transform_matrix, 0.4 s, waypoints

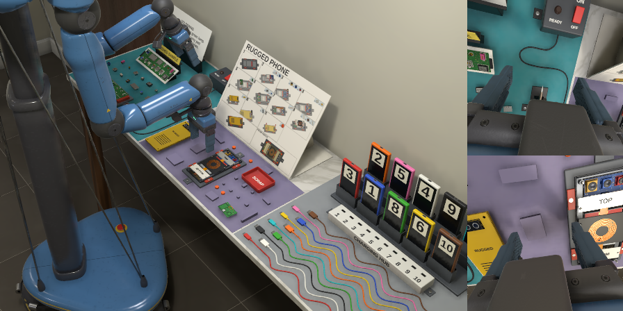R 401 -69 847, -1 1 -100, 45 -89 -1, 77. L 402 269 967, 34 6 -94, 45 -89 11, 94. Base. Camera 189 -1775 2235, 14 75 -65, 98 -18 0
right matrix: 0.894 0.448 -0.006 0.401 0.448 -0.894 0.006 -0.069 -0.003 -0.008 -1.000 0.847; gripper: 0.077
left matrix: 0.828 0.448 0.336 0.402 0.457 -0.888 0.056 0.269 0.323 0.107 -0.940 0.967; gripper: 0.094
base: 0.000 0.000 0.000

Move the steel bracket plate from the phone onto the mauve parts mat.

right matrix: 0.894 0.448 0.000 0.461 0.448 -0.894 0.000 -0.128 0.000 0.000 -1.000 0.842
left matrix: 0.829 0.448 0.336 0.402 0.457 -0.888 0.056 0.269 0.323 0.107 -0.940 0.967
